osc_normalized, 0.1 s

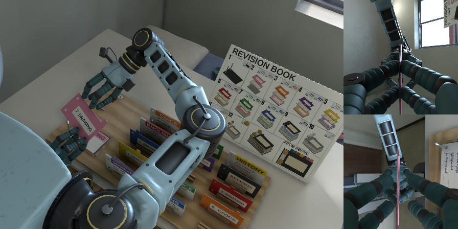R 388 49 220, -65 40 -64, 69 -4 -72, 16, tips 19 -16 131, 19 16 131, -19 17 131, -19 -17 131. L 307 39 153, 67 -41 62, 67 -4 -74, 0, tips 19 4 130, 19 -7 130, -19 -6 130, -19 5 130. Base. Camera -67 -373 897, 60 24 -77, 47 -88 9

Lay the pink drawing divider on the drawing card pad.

[0.078, -0.068, -0.031, -0.047, -0.089, 0.018, 0.70, 0.000, 0.000, 0.000, 0.000, 0.000, 0.000, 0.000, 0.000, 0.000, 0.000, 0.000, 0.000, 0.024, 0.011, -0.024, -0.016, 0.106, 0.050, 1.00, 0.000, 0.000, 0.000, 0.000, 0.000, 0.000, 0.000, 0.000, 0.000, 0.000, 0.000, 0.000, 0.000, 0.000, 0.000]
